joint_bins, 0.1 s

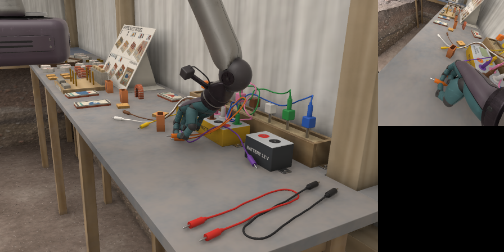R joints 2 75 -19 87 -122 -69 45, 409 -11 25, -41 4 -91, 10 99 0, 0, tips 18 36 106, 19 56 108, 7 43 67, -10 40 59, -21 40 54. Torso joints 868. Base. Camera 28 -824 352, 43 85 -31, 89 -45 1

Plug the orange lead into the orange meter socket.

128 128 128 129 128 128 128 0 128 126 129 127 129 129 128 128 127 128 128 128 128 128 128 128 128 128 128
